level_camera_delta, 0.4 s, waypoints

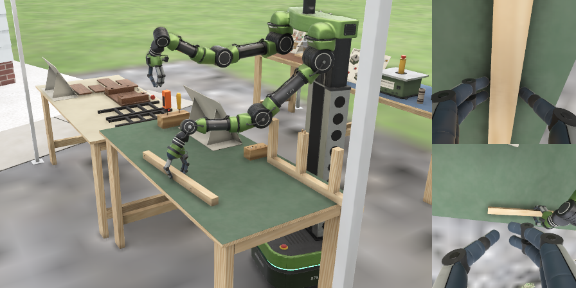R -293 620 2293, 7 99 -14, 73 -15 -67, 12, tips 0 -15 146, 12 14 147, -12 14 146. L -184 989 2031, 0 100 0, -81 0 -58, 44, tips 0 31 145, 12 -30 147, -12 -31 147. Base. Camera 1815, 0 38 92, 100 0 0

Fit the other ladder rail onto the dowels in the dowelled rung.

R500500500500500500501t500500500i500501500m500500500 L500500500500500500483t500491500i500509500m500511500 B500500500
